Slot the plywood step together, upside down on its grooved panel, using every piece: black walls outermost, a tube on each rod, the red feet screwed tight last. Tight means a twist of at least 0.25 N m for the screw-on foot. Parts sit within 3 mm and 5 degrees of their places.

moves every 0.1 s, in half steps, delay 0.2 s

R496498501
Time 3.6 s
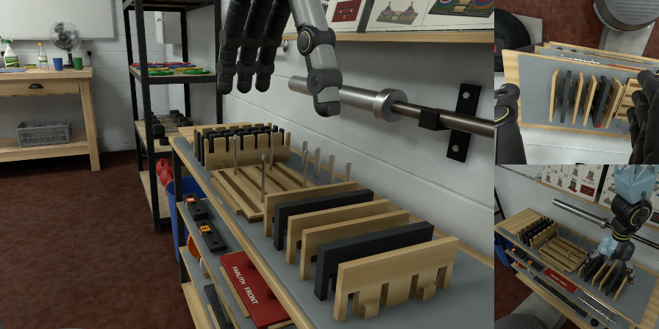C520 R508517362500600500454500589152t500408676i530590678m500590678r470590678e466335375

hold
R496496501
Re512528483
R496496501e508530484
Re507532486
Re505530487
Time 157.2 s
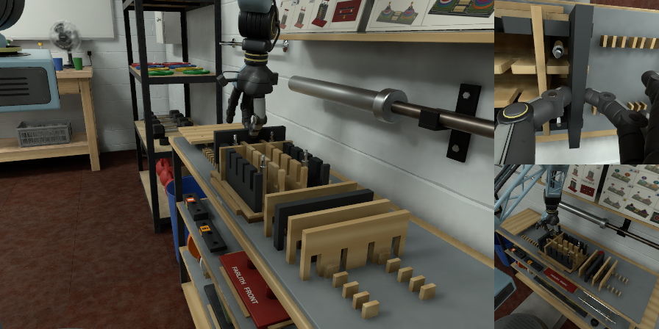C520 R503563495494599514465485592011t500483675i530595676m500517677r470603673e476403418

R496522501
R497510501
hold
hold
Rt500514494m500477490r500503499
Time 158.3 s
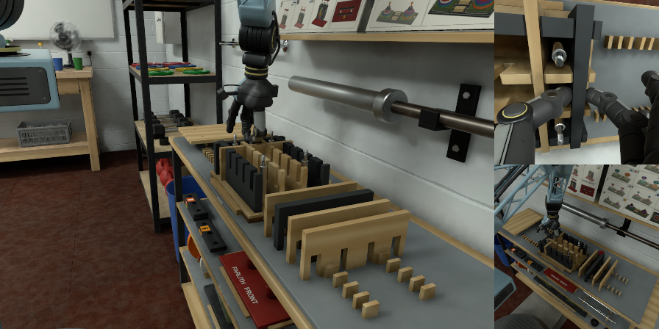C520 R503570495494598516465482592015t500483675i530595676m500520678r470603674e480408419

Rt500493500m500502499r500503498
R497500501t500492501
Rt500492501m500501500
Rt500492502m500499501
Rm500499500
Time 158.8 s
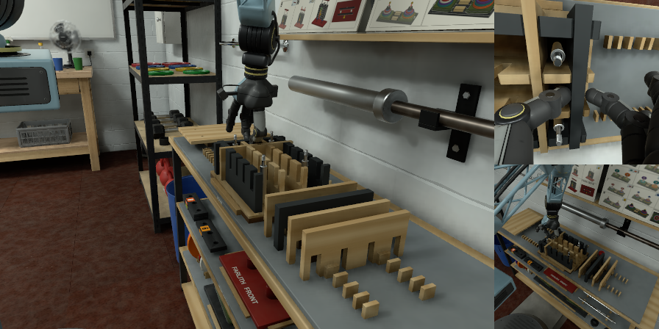C520 R503570495494598516465483592019t500480674i530598675m500522677r470605672e479408420

R497488497t500492502
R497470497
R498444493
R502420488t500500501i500509495r500506496
R513424464t500503500i500526482m500499501r500519485
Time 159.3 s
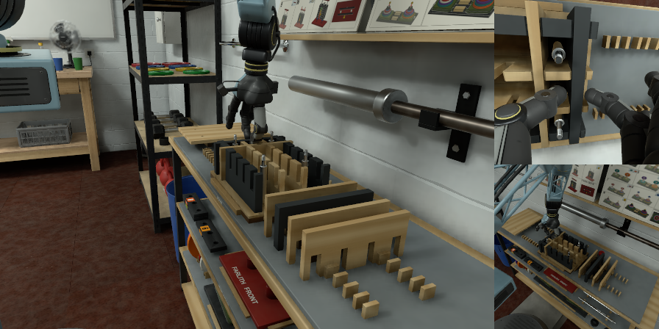C520 R503566495494598516465483592025t500473676i530599675m500521677r470606672e478406419

R526454429t500505500m500498501e500506396
R538484401t500502500m500501501e509522388
R542498392497500501500t500508498i500503497m500490497r500502498e510530391
R540500391t500501500i500502498m500499500r500502499
R539500393t500503499i500501500m500496499
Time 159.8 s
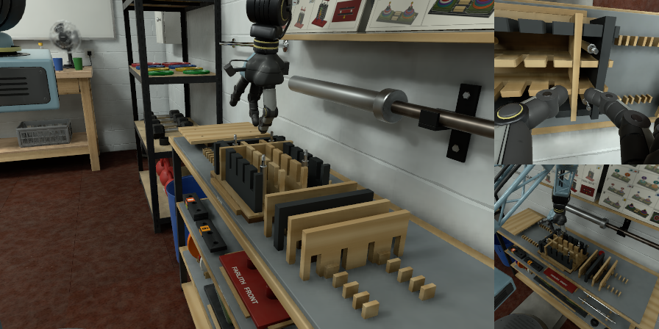C520 R509554479494598517465482592022t500476676i530623658m500521678r470624658e472399402

R539498393t500509497i500498502m500487495r500496504
R541498394498500499500t500500501i500501500m500502501r500501500
R541498394
R541498394t500496502e501540411
R539498393e500544413
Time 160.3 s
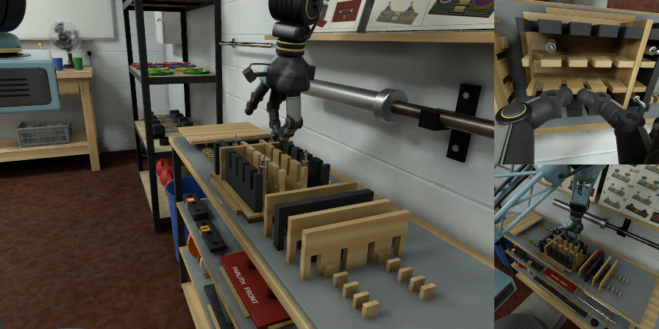C520 R520554451494599516464483592008t500482675i530624658m500513676r470623658e468401382

R540498391496500499500e500546417
R541498394
R541498394
R541498394
R541498394499500497500
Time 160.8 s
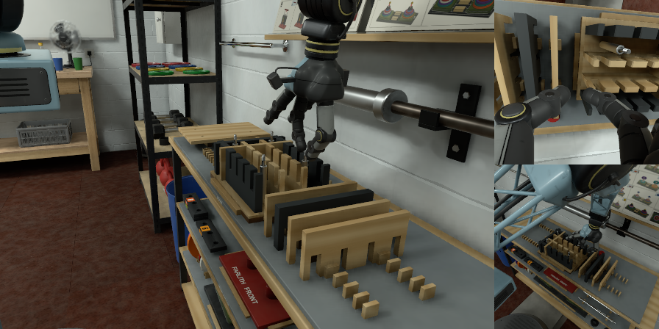C520 R531554423494599515464484592016t500479676i530625657m500519678r470624658e463405364

R541496394
R541498394e507560439
R536512400496502499500e516568444
R531534415
R521550442
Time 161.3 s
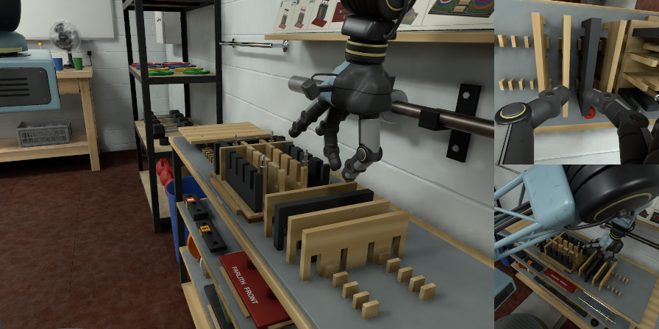C520 R542555395495599514464485592016t500479676i530625657m500519678r470624658e459410350

R511552470
R503538492
hold
R497500503
hold
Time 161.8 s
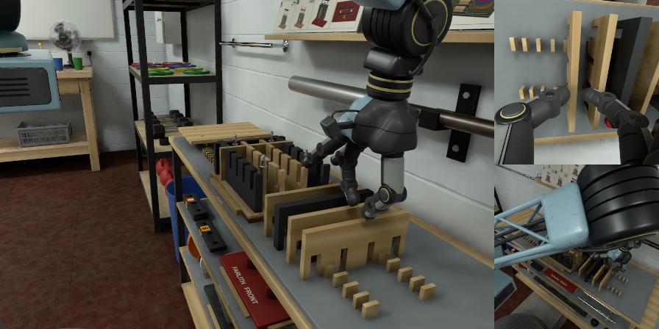C520 R547566385495599513464486592016t500479676i530625657m500519678r470624658e462420343

hold
hold
hold
R499496502
hold
hold
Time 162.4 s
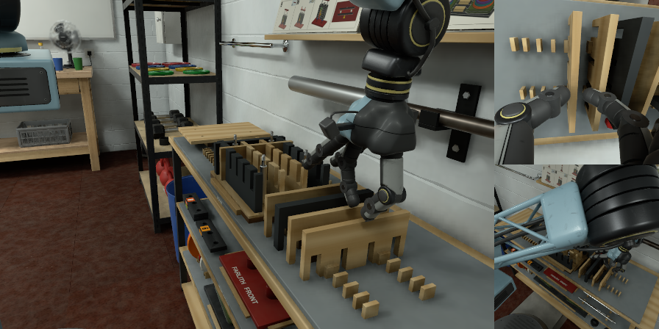C520 R546566385496599513465486592016t500479676i530625657m500519678r470624658e462420344

hold
R497514501
R497530501500498500500
R497540501
R497534501
R497518501
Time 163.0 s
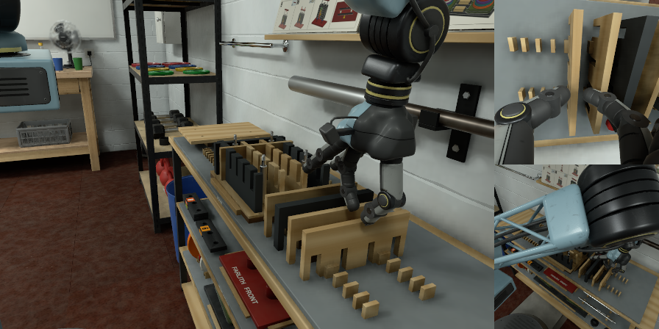C520 R547569385495599513464486592016t500479676i530625657m500519678r470624658e464422344

hold
hold
Rt500502500m500498500
Rt500505500m500495500
hold
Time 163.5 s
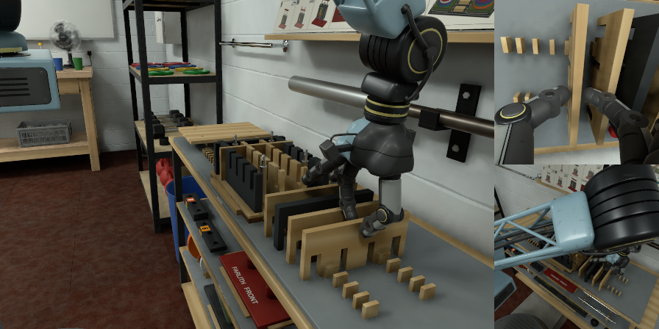C520 R547574385495599513464486592016t500479676i530625657m500519678r470624658e466425344

Rt500505500m500495500
Rt500501500m500499500
Rt500511495i500497503m500483492r500499501
Rt500521489i500493506m500467482r500495504
Rt500529484i500493506m500458473r500492507
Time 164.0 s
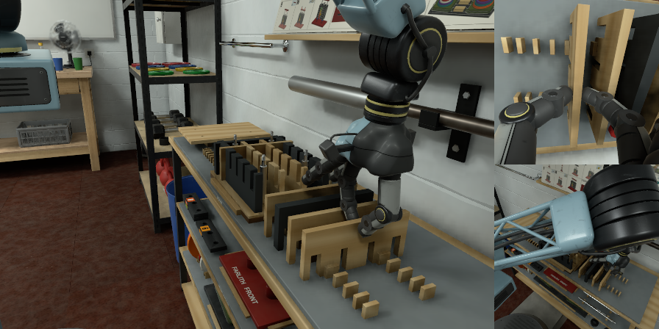C520 R547574385495599513464486592009t500483676i530625657m500515679r470624658e466425344

R497494501t500527485i500492506m500459474r500492507
R497476503t500527486i500492506r500492506
R497454503i500492506r500492506
R497424501i500492505r500495504e490498488
R496402501i500492505
